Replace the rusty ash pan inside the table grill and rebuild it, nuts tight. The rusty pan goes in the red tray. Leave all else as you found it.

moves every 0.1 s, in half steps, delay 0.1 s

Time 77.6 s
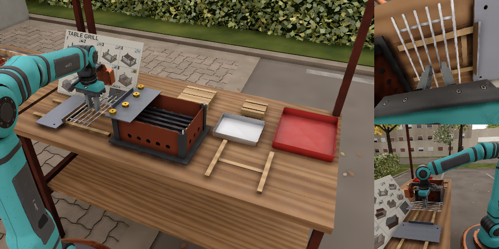C536 R406688527500600500408500540025

R500548496
hold
hold
hold
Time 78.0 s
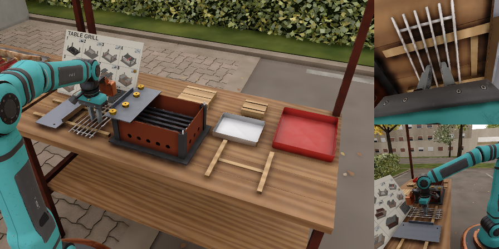C536 R406696527500600500408500540025

hold
R499500498500500500510
R499500498500500500506
hold
hold
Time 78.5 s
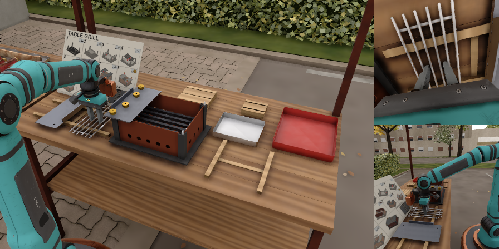C536 R406697527500600500408500540031

R501486497
R501466497
R507436495502506499500
R515406489500514500500
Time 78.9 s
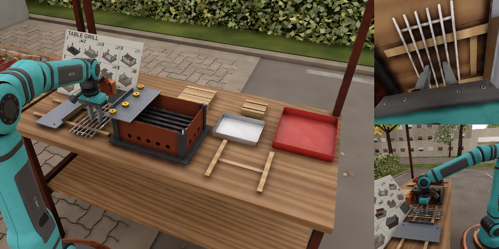C536 R406693527500600500409500540031

R532382477500528500487
R551370467500546500500
R568366456500560500500
R579368449500568500500
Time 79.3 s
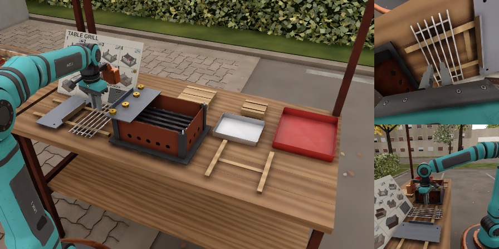C536 R413674523500600500419500558018

R590382440500572500500
R604400431499576498500
R618428424499576499500
R629454417498576499500
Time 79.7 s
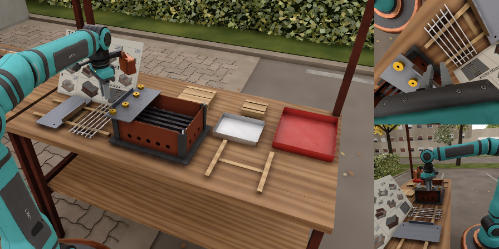C536 R428658514500600500448499585018

R635476413498574499500
R638490410498572499500
R637500413499572497500
R635508414499572498500
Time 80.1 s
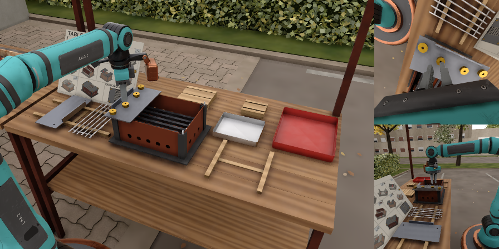C536 R449655500499600500486500599018

R620528423498574498500
R601554434498574498500
R572572454498566498500
R542576471498554498500
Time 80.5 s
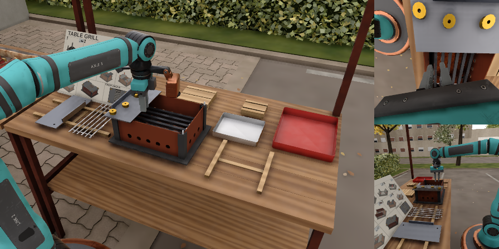C536 R466661490499600500525500597018

R519560485499536498500
R506536494
hold
hold
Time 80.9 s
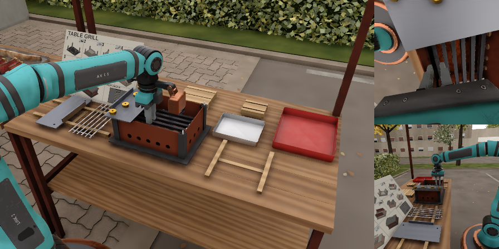C536 R469669488500600500540500592018

hold
hold
R499512498
R499528498
R499548498
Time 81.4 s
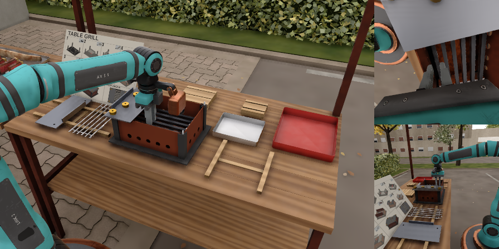C536 R469670488500600500540500592018

R500558500500502500500
R498558501
R498550501
R497534499
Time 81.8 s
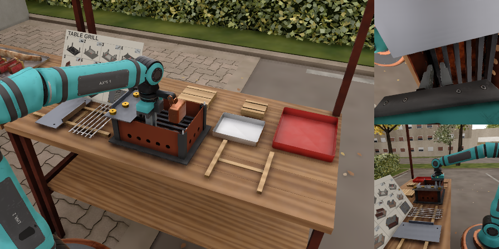C536 R469680488500600500541500591018

R499518498500500500482
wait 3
R499498498
R499488498499500498500
R499474498498500495500
